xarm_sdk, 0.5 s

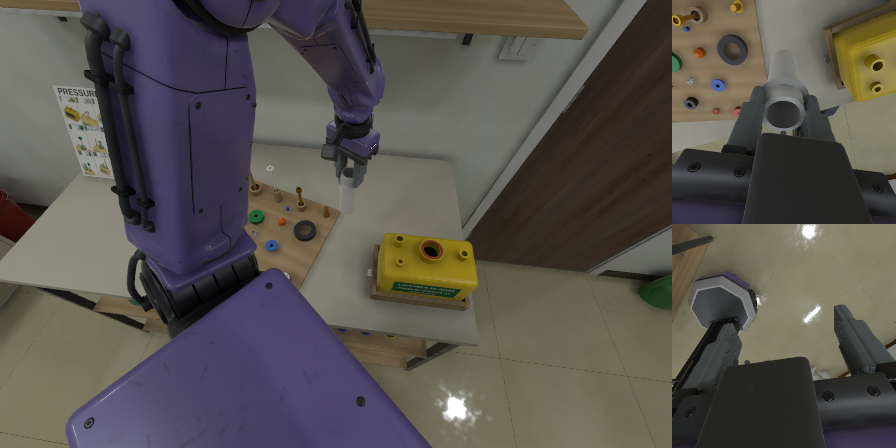R 416 -568 465, 0 0 -100, 0 -100 0, 94. L 407 352 304, -1 1 -100, 15 -99 -1, 37. Base. Head 48 56. Camera 98 53 747, 37 42 -83, 74 -67 0
right.set_servo_cartesian([416.2, -568.5, 465.0, 179.9, 0.0, 0.0])
right.set_gripper_position(850)
left.set_servo_cartesian([407.1, 352.4, 304.1, -179.5, 0.3, 8.9])
left.set_gripper_position(337)
base.move(0.0, 0.0, 0.0)
head.move(48.1, 56.0)

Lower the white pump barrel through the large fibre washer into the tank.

right.set_servo_cartesian([416.2, -568.4, 465.0, 180.0, 0.0, 0.1])
left.set_servo_cartesian([459.1, 223.3, 327.8, -179.9, 0.2, -6.5])
left.set_gripper_position(293)
base.move(-0.3, 0.0, 0.0)
